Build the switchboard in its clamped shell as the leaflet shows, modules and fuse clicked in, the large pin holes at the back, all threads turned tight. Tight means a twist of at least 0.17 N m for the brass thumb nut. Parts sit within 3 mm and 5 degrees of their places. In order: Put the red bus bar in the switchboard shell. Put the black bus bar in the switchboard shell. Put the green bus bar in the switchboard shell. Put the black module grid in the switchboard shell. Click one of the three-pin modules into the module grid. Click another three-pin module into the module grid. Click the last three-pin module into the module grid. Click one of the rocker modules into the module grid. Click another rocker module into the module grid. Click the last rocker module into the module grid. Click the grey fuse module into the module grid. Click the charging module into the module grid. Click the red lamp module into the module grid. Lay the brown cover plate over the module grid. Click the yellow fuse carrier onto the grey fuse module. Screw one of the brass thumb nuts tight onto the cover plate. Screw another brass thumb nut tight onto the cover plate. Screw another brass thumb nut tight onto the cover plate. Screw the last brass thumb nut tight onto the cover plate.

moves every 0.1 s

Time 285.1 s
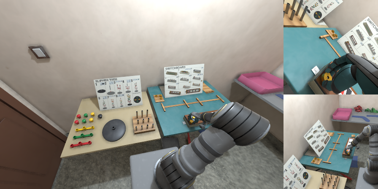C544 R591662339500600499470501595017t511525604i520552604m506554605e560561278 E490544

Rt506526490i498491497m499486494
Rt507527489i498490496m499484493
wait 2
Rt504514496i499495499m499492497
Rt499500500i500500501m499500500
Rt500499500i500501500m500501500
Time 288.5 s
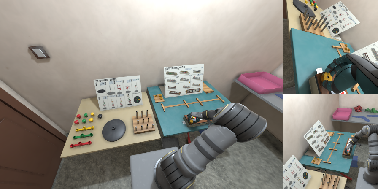C544 R591662339500600499436501577016t510525604i521553605m505554605e565565282 E490544

R500499501500546499500t507522492i497488496m500490496
R500500500500538500500t508519493i498490497m500493497
R500500499500526500500t510522492i498489496m500491496
R500500500500514500500t512524490i497488495m500490495
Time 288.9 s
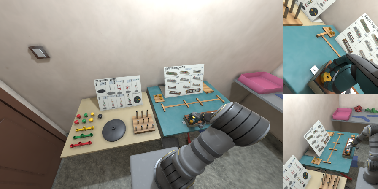C544 R591662339500600499477501597015t507526603i521552605m505554605e559560278 E490544

Rt513525490i497487495m500489495
hold
Rt514525489
hold
Rt511519493i497490496m499491496
Rt504507499i499496499m500497499
Rt500499500i500501500m500501500
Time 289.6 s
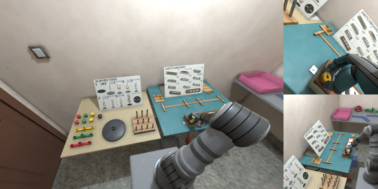C544 R591662339500600499482501598016t506525603i521553605m506554605e558560277 E490544

Rt500499500i500501500m500501500
Rt501498500i500502500m500502500
Rt501498500i500502500m500502500
Rt501496500i500504500m500504500
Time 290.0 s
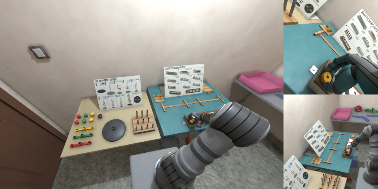C544 R591662339500600499482501598021t506523603i521555605m506557605e558559277 E490544

Rt501496500
Rt501497500m500501500
Rt503498500i499501500
R500499500500499500500t504499501i499501500
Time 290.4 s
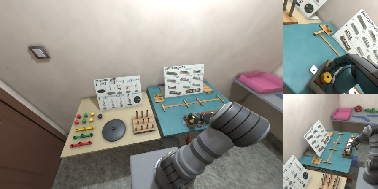C544 R591662339500600499482501598027t508520603i521558605m506559605e558559277 E490544

R500499500500493500500t505500501
R500500500500483500500m500501501
R500500501500464500500
R500500501500447501500
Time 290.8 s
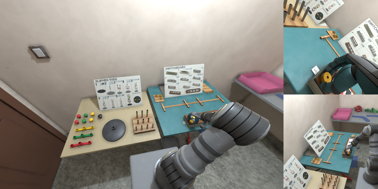C544 R591662339500600499457501590027t512520604i520559605m506559606e561561279 E490544

R500500501499436501500t501500500
R501501500499435501500
R500501499499447501500
R500500499499462501500
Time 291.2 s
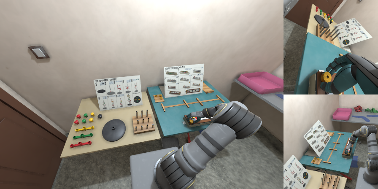C544 R591662339500600499409500541027t513520604i520559605m506559606e570570286 E490544

R500500500500479500500
hold
hold
Rt500502500i500498500m500496499
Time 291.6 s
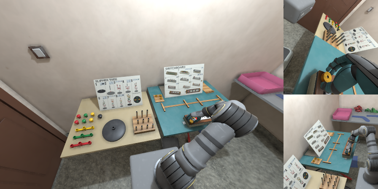C544 R591662339500600499404500529027t513520604i520559605m506559606e572572288 E490544

Rt500505500i500496500m500494499
Rm500494500
Rt500504500i500496500m500495500
Rt500499500i500496500m500501500
Rt500501499i499500500m499499499
Rt501512497i499496499m499494498
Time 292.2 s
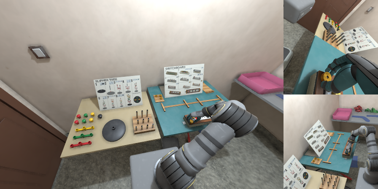C544 R591662339500600499404500529021t513522605i521555605m506555605e572572288 E490544

Rt502522493i498492497m499489496
R500499500500501500500t502520494i499491497
R499499500500508500500i499490497m500490496
R499499500500517500500t503519493
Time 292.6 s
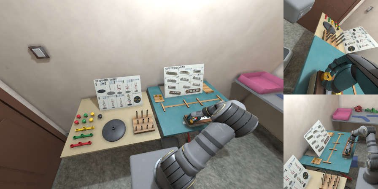C544 R591662339500600499405500531017t512525604i520554605m505554605e571572287 E490544

R499499500500530500500t503520493m500490496
R499499500500541500500t504522492m499489495
R500499501500547499500t506524491i497490497m499487495
R500499501500548499500t508527489i497489496m499485494
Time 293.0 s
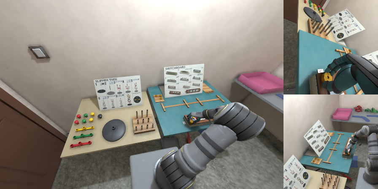C544 R591662339500600499426501567016t509525604i521552605m506555605e567566283 E490544

R501499502500542499500t509527489m499484493
R502499502500534500500i498491497
R502500502500521500500i498492497
hold
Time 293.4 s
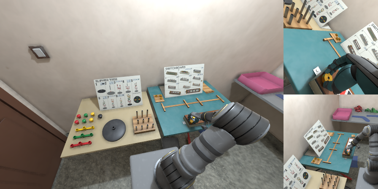C544 R591662339500600499459501591015t508525604i520550604m508555606e562562279 E490544

Rt512527489m497483492
hold
hold
Rt507514496i499496499m498491497
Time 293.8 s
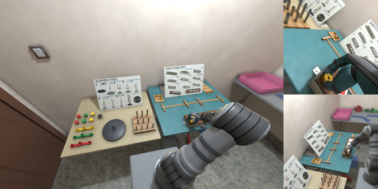C544 R591662339500600499462501592015t508525604i520550604m507555606e561561279 E490544

Rt499500500i500499500m501500500
Rt499499500i500501500m500501500
Rt500498500i500502500m500501500
Rt501498500i499502500m500502500
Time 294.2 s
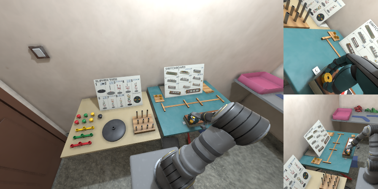C544 R591662339500600499462501593020t507523604i521553605m508557606e561561279 E490544

R502500501t500498500i499502500m500502500
Rt502495500i499506500m499505499
Rt504496500i499507500m498503499
Ri499507500m498501499
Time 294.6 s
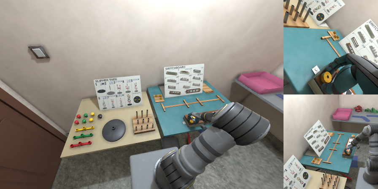C544 R591662339500600499462501593030t510518604i520559605m507561605e561561279 E490544

Rt503499500i500502500
Rt502500500
hold
R500495500
R500486500
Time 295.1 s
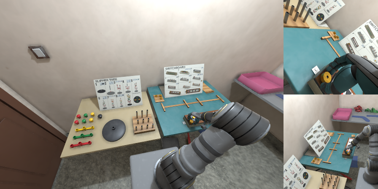C544 R591661339500600499462501593030t512518604i520560605m506560605e561561279 E490544

R498478501
R495473503500499500500
R492476505500498500500
R491482507
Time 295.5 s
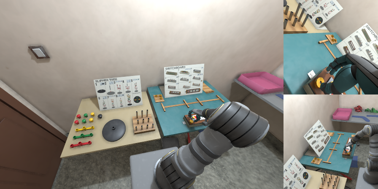C544 R589653340500600499461501592030t512518604i520560605m506560605e556559277 E490544

R492490506500498500500
R495495504
hold
hold
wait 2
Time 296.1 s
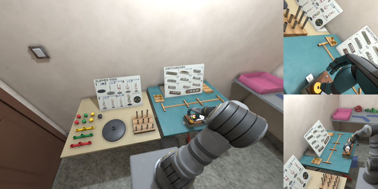C544 R588651341500600499460501592030t512518604i520560605m506560605e554558276 E490544

B500494500
B500483500
B501471500
B501460500
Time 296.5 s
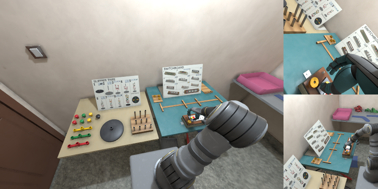C544 R588651341500600499460501592030t512518604i520560605m506560605e555558277 E490544

B501451500
B501443500
B501437500
B501434501
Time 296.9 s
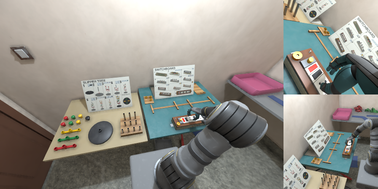C544 R588651341500600499460501592030t512518604i520560605m506560605e555558276 E490544

B501434501
B501436500
B501439500
B501446500
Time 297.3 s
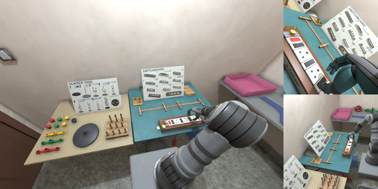C544 R588651341500600499460501592030t512518604i520560605m506560605e554558276 E490544

B501454500
B501464500
B500476500
B500488500
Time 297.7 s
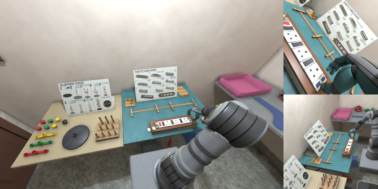C544 R587651341500600499460501591030t512518604i520560605m506560605e553558276 E490544

hold
hold
hold
hold
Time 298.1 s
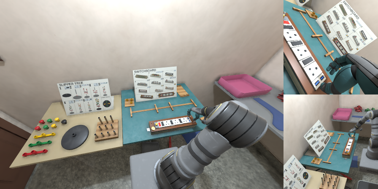C544 R588651341500600499460501592030t512518604i520560605m506560605e554558276 E490544

R488501507500499500500t500499500i500501500m500501500
R473502514500497500500
R455504523500495500500
R443505528500494500500
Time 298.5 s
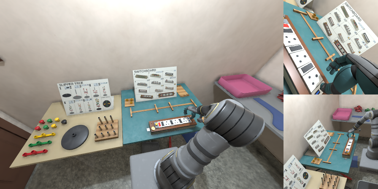C544 R581652345500600499457501590032t512518604i520561605m506561605e552557277 E490544

R435506532500493500500
R431505534500493500500
R430506535500493500500
R429506535500493500500
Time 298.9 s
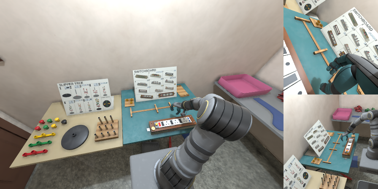C544 R558654356501600499450501587032t512517604i520561605m506561605e548557280 E490544

R429506535501493501500
R429505535501492501500
R430505535501492501500
R430506535501492500500
